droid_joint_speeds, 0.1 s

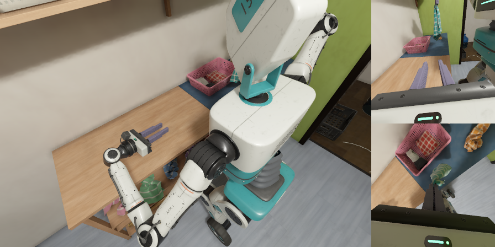R joints 162 67 -116 97 -60 115 87, 353 -380 391, 21 6 -98, -78 -59 -20, 2. L joints -2 50 15 112 126 -82 -65, 371 208 173, 11 -96 -24, -99 -11 -1, 33. Torso joints 302. Base. Camera -118 419 773, 54 -38 -75, -66 -75 -9

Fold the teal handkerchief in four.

[-0.07, -0.07, 0.16, 0.01, 0.11, -0.06, -0.45, 1.00, -0.01, 0.00, 0.01, 0.01, 0.00, 0.00, 0.01, 0.75, 0.000, 0.000, 0.000, 0.00]
